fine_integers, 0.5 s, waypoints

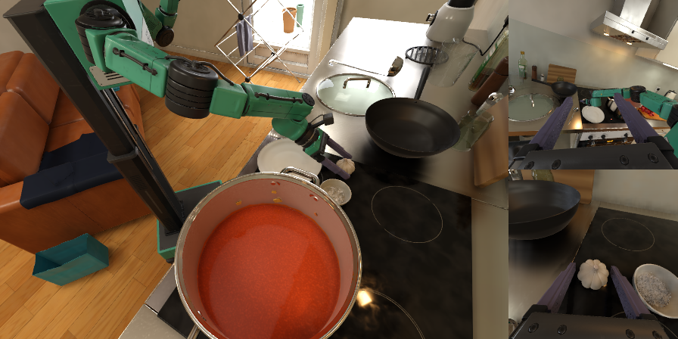R 603 -445 21, 67 -47 -58, -57 -82 0, 67. L 334 67 427, 47 -87 -13, -79 -48 37, 80. Camera 248 -823 575, 13 63 -77, 96 -28 -7
60325,-44521,2114,24518,-7677,12670,6700,33390,6731,42671,17561,-6381,12260,8000

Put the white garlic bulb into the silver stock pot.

60615,-44818,1560,24447,-7634,12758,6100,33299,6759,42690,17538,-6388,12272,8000
